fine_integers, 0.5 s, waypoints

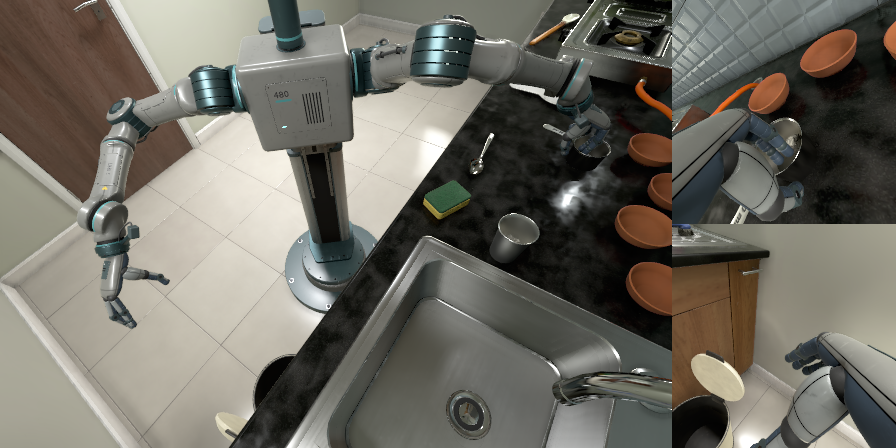R 493 -416 856, 20 39 -90, 89 -45 0, 93, tips 15 -10 122, 21 104 119, 4 105 123, -13 106 119, -29 101 98. L 258 674 945, 1 1 -100, -3 -100 -1, 30, tips 15 -25 122, 23 -70 123, 6 -70 123, -9 -31 78, -18 -32 70. Camera 821 68 1534, -58 -2 -81, 9 99 -9
49311,-41561,85642,-24282,-14866,-5675,9310,1509,-1050,12193,2135,10368,11896,418,10538,12272,-1275,10552,11927,-2860,10141,9824,25814,67407,94483,-31320,533,-107,3001,1489,-2526,12200,2340,-7042,12268,636,-7012,12271,-907,-3121,7818,-1847,-3221,7009

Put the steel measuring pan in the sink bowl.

49312,-41564,85638,-24281,-14866,-5674,9290,1513,-1114,12158,2129,10366,11905,423,10542,12269,-1267,10539,11893,-2876,10130,9869,25843,67403,94510,-31318,535,-115,1490,1501,-3365,12199,2340,-6537,12270,634,-6054,12271,-916,-3106,7761,-1739,-3279,7038
